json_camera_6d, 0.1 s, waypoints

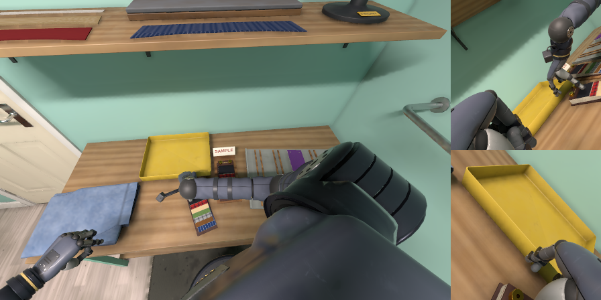R -176 179 791, 0 62 79, -38 -73 57, 94, tips 15 -10 124, 21 103 125, 5 96 126, -10 40 66, -22 39 59. L -400 291 541, 22 19 96, -40 91 -9, 0, tips 21 -44 80, 18 -48 125, 6 -44 75, -10 -40 66, -22 -38 60. Base. Head -42 52. Camera 796, 0 -62 -79
{"right": {"position": [-0.176, 0.179, 0.791], "rotation": [-0.923, 0.300, -0.239, -0.384, -0.727, 0.569], "gripper": 0.094, "thumb": [0.015, -0.010, 0.124], "index": [0.021, 0.103, 0.125], "middle": [0.005, 0.096, 0.126], "ring": [-0.010, 0.040, 0.066], "little": [-0.022, 0.039, 0.059]}, "left": {"position": [-0.400, 0.291, 0.541], "rotation": [0.889, 0.363, -0.279, -0.400, 0.913, -0.086], "gripper": 0.000, "thumb": [0.021, -0.044, 0.080], "index": [0.018, -0.048, 0.125], "middle": [0.006, -0.044, 0.075], "ring": [-0.010, -0.040, 0.066], "little": [-0.022, -0.038, 0.060]}, "base": [0.000, 0.000, 0.000], "head": [-0.735, 0.906]}

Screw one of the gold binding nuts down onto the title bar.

{"right": {"position": [-0.176, 0.179, 0.791], "rotation": [-0.925, 0.298, -0.234, -0.379, -0.728, 0.571], "gripper": 0.096, "thumb": [0.016, -0.012, 0.123], "index": [0.024, 0.106, 0.124], "middle": [0.006, 0.106, 0.125], "ring": [-0.010, 0.040, 0.066], "little": [-0.021, 0.039, 0.059]}, "left": {"position": [-0.400, 0.291, 0.541], "rotation": [0.886, 0.368, -0.282, -0.407, 0.909, -0.092], "gripper": 0.000, "thumb": [0.021, -0.044, 0.080], "index": [0.018, -0.048, 0.125], "middle": [0.007, -0.044, 0.074], "ring": [-0.010, -0.040, 0.067], "little": [-0.023, -0.038, 0.061]}, "base": [0.000, 0.000, 0.000], "head": [-0.723, 0.903]}
